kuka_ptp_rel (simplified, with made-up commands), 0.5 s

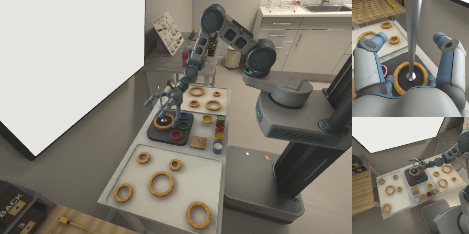R joints 25 -21 51 120 -57 -17 66, 632 170 104, 44 77 -47, 45 -64 -62, 153, tips 0 -83 158, 82 0 159, 0 89 157, -90 0 157. Torso joints 580. Base. Camera 351 716 632, 25 -69 -67, -96 -29 -6

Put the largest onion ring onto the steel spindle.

PTP_REL {A1 -0.09, A2 0.08, A3 1.71, A4 -0.80, A5 -0.23, A6 -0.50, A7 -0.78}
GRIP(137.7)
